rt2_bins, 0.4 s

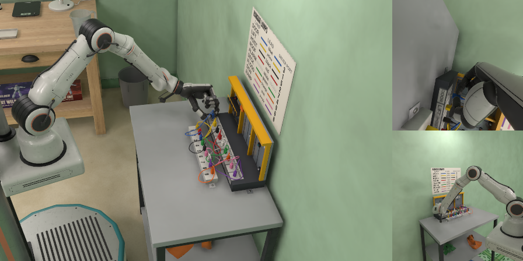R 794 -23 866, 23 -84 -49, 96 27 0, 0, tips 26 51 154, 27 79 157, 9 64 89, -15 61 79, -31 60 72. Base. Camera 19 -1265 2033, 37 66 -65, 89 -45 4

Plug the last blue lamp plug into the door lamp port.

0 127 128 121 130 121 128 254 128 129 128 128 127 128 128 128 128 128 128 128 128 128 128 128 128 128
